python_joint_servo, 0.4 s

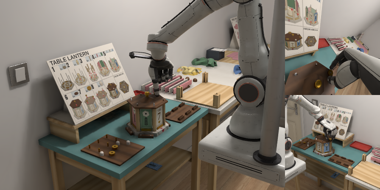R joints -5 2 126 -63 54 84, 545 -66 168, 0 0 -100, 51 -86 0, 13, tips 16 43 177, 27 92 178, 9 63 99, -14 58 89, -30 57 80. Torso joints 530. Base. Camera -337 1160 720, 58 -73 -35, -79 -61 -3
arm.servo_j([-0.092, 0.039, 2.194, -1.098, 0.938, 1.463])
arm.gripper.move(0.013)
arm.move_thumb(0.016, 0.043, 0.177)
arm.move_index(0.027, 0.092, 0.178)
arm.move_middle(0.009, 0.063, 0.099)
arm.move_ring(-0.014, 0.058, 0.089)
arm.move_little(-0.030, 0.057, 0.080)
torso.move(0.530)
base.move(0.000, 0.000, 0.000)

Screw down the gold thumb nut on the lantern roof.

arm.gripper.move(0.000)
arm.move_thumb(0.008, 0.058, 0.176)
arm.move_index(0.037, 0.078, 0.176)
arm.move_middle(0.009, 0.063, 0.098)
